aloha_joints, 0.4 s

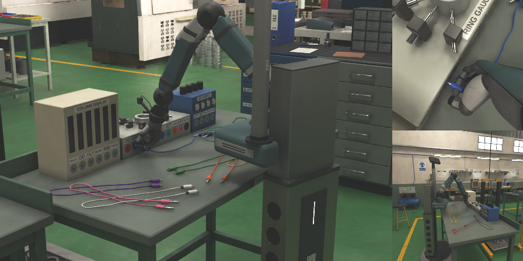R joints -28 34 121 8 114, 491 259 31, 16 71 -69, 23 -70 -67, 1, tips 20 34 106, 21 57 107, 6 45 62. Torso joints 665. Base. Camera -1358 1534 767, 73 -62 -28, -65 -76 0
[-0.492, 0.588, 2.110, 0.136, 1.998, 0.01, 0.020, 0.034, 0.106, 0.021, 0.057, 0.107, 0.006, 0.045, 0.062, 0.665, 0.000, 0.000, 0.000]

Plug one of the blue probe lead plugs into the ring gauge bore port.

[-0.490, 0.593, 2.101, 0.138, 1.994, 0.00, 0.022, 0.048, 0.100, 0.022, 0.043, 0.097, 0.006, 0.046, 0.061, 0.665, 0.000, 0.000, 0.000]
